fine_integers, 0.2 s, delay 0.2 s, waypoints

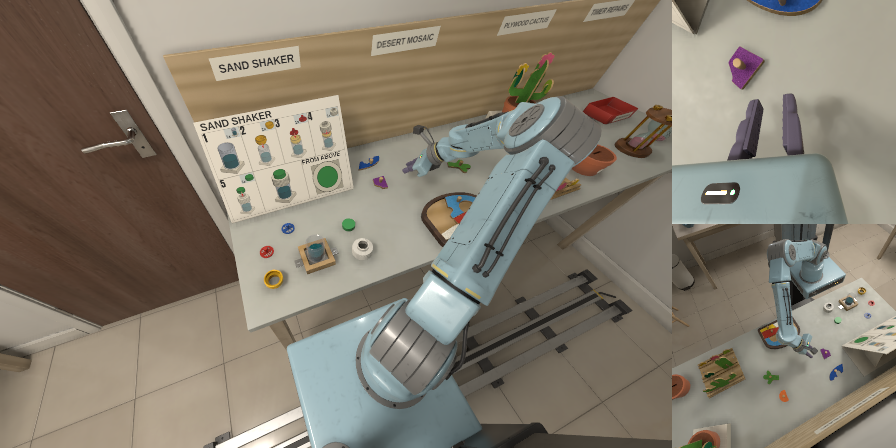R 568 -336 69, 54 42 -73, 62 -79 1, 25. Base. Camera 9 157 649, 57 -22 -79, -37 -93 0
56817,-33610,6895,-25733,-8963,-10122,2463,0,0,0

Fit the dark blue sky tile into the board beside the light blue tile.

61720,-31161,6759,-25022,-9973,-10033,2463,1,-45,0
